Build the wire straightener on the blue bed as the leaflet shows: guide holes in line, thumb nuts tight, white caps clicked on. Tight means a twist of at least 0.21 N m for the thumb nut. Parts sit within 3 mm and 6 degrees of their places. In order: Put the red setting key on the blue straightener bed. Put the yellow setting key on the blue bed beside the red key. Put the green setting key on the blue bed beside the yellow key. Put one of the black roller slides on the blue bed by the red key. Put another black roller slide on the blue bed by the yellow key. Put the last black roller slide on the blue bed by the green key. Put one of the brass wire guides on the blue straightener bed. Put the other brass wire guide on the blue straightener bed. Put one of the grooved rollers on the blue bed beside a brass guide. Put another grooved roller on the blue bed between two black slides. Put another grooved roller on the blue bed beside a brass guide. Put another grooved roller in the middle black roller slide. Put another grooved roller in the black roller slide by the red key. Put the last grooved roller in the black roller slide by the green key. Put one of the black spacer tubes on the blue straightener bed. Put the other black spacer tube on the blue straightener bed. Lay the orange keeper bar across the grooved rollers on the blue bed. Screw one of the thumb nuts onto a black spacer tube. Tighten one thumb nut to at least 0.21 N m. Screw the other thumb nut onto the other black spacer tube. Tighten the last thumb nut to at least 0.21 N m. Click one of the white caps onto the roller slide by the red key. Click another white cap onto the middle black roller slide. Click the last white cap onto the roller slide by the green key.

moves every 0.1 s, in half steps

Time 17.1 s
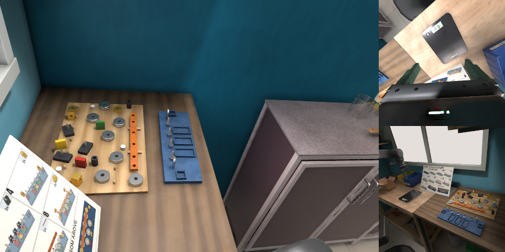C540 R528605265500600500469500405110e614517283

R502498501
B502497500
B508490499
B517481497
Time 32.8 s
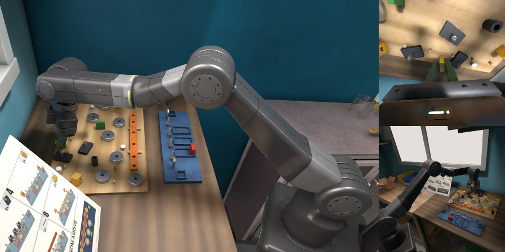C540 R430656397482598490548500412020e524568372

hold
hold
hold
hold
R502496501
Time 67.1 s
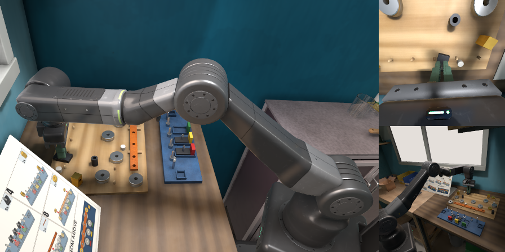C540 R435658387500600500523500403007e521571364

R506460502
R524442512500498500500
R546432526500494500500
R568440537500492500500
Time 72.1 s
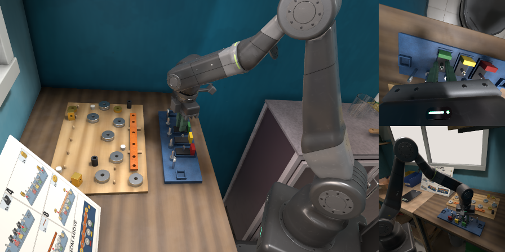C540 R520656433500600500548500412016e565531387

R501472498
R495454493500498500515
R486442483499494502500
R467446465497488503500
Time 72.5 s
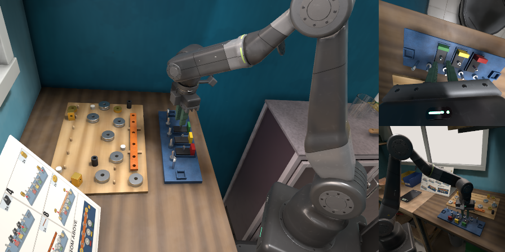C540 R517646430499600500550500414030e569528384

R444460445496482505500
R430476431496476505500
R426484427498474506500
R425490424495474506500
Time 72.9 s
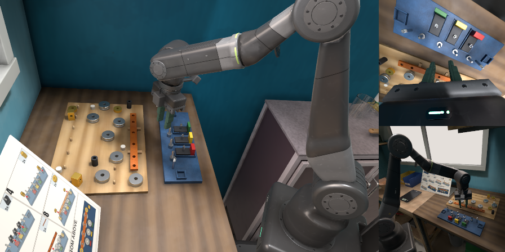C540 R502642416496600497565500424031e567527377

R425494424495474506500
R424496426495474506500
R425498424493474505500
R427500425493476505500
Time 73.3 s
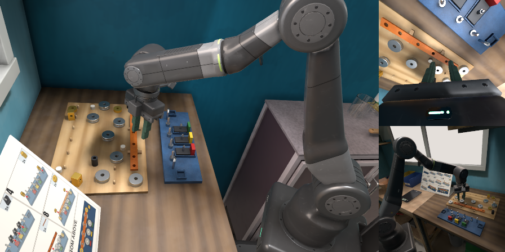C540 R486641400494600492578500437031e560530372

R425502424493476505500
R427504425493474505500
R427506425493474505500
R427508425493474505500
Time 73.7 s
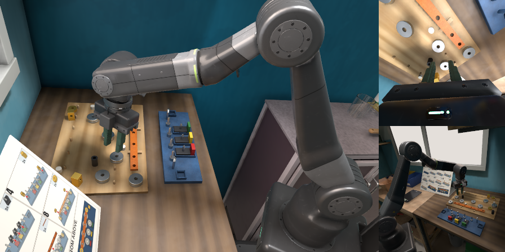C540 R469643385493599487588499453031e550536367

R427512425493474505500
R431516429495476503500
R436520436495478503500
R450522448495482503500
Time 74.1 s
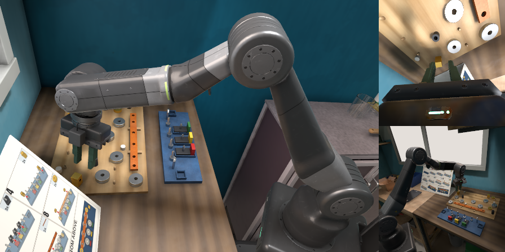C540 R456646372494598482595500468031e540545361

R469522466496488502500
R486516483
hold
R502500501499500502500
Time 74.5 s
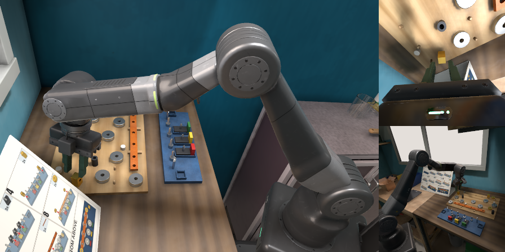C540 R451650367495598480596500473031e535550359

hold
hold
R503512500500498500500
R503526500500496500500
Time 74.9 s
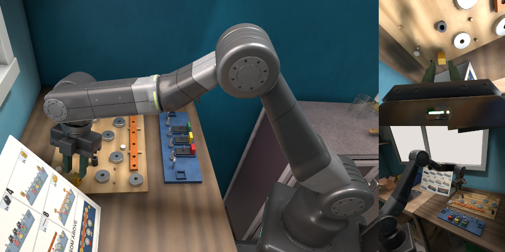C540 R451651367495598480597500474031e535550360

R502532501500496500500
R503526503
R504516501
hold
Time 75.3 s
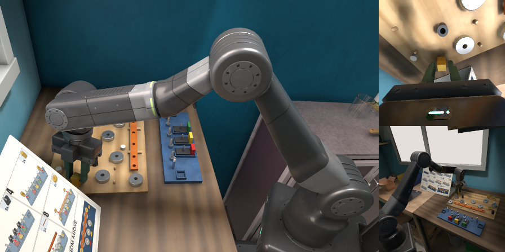C540 R452656367495598480597500475031e533552360

hold
R502498501500500500469
hold
hold
hold
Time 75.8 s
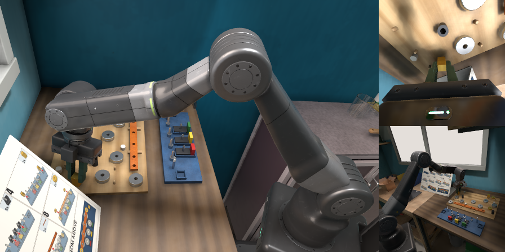C540 R452657367495598480597500475020e533552360

R503494500
R503478500
R504460501500502500500
R516442503500510500500
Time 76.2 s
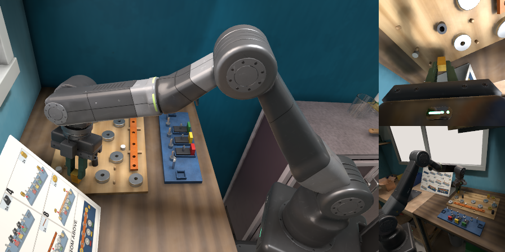C540 R452653367495598480597500475020e535551360

R532436509500522500500
R554442514499530502500
R570456517500534500500
R577468518500536500500
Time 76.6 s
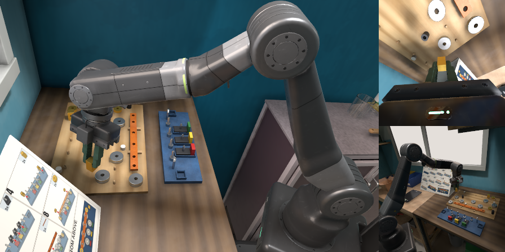C540 R462641369491598481590500456020e546539360

R580478517500536500500
R581486519500534500500
R581490519501534498500
R583494520501536498500
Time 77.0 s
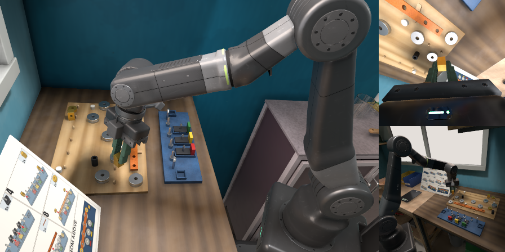C540 R480638373486598485573500432020e561529361

R584496518500536500500
R584500518500536500500
R583504520498536499500
R581508519498534499500
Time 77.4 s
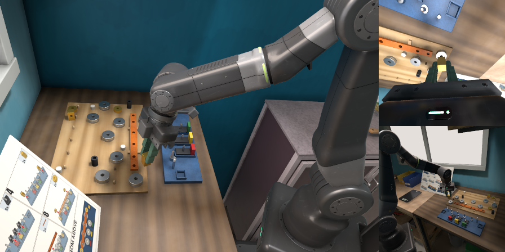C540 R498639377482598489552500415020e574522361

R581510519500534500500
R581514519501536498500
R580520517501536498500
R572528516500534500500
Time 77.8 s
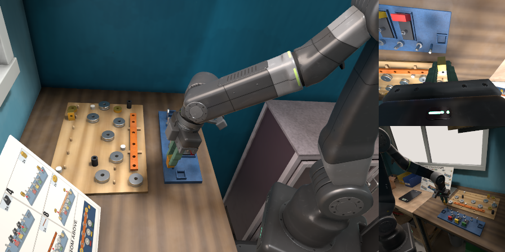C540 R514643381480598494528500404020e584518361

R562532513500530500500
R542532509500520500500
R522530505500512500500
R509518502
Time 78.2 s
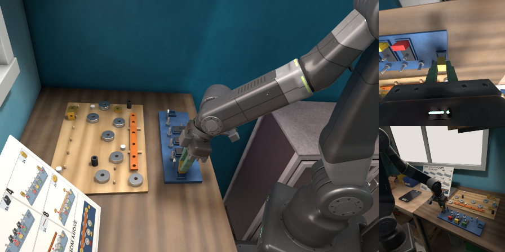C540 R522650383479598497515500401020e585518361

hold
hold
R503506500
R503514500501500498500
R503516500
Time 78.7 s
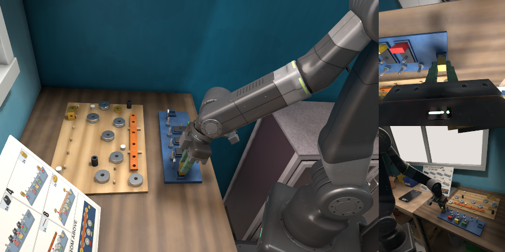C540 R522651383480598497515500401020e583518361

R500514500500500500500
R500512500
R502512501
R503508500
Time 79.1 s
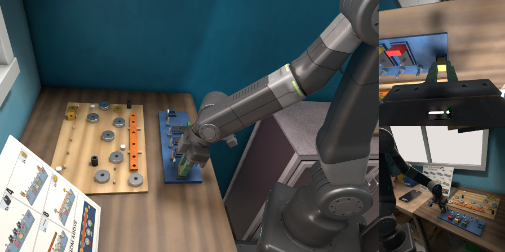C540 R522654383480598497515500401020e580519362

hold
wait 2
R503500500500500500510
R503500500500500500508
hold
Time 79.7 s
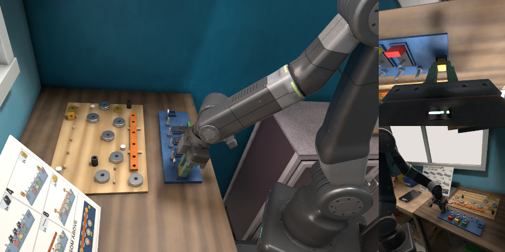C540 R522655383479598497515500401021e579520362

hold
R500498500
hold
R500488500
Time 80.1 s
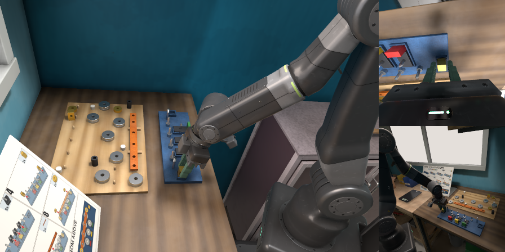C540 R522655383480598497515500401028e579520362

R500472500
R497456503
R491442505
R467444517499498502503
